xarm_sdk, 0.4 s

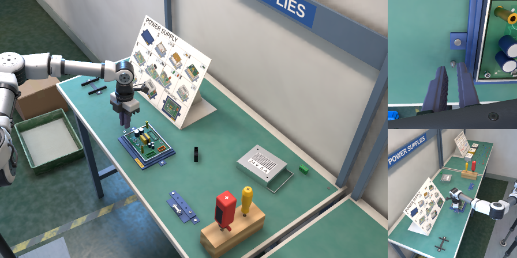R 687 216 42, -13 -5 -99, 33 -94 0, 14. Base. Camera 374 -879 1094, 35 62 -70, 87 -49 0
arm.set_servo_cartesian([687.2, 215.7, 41.6, 179.9, 8.2, 19.3])
arm.set_gripper_position(108)
base.move(0.0, 0.0, 0.0)

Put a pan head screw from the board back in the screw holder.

arm.set_servo_cartesian([687.8, 215.8, 37.5, 179.9, 8.1, 19.3])
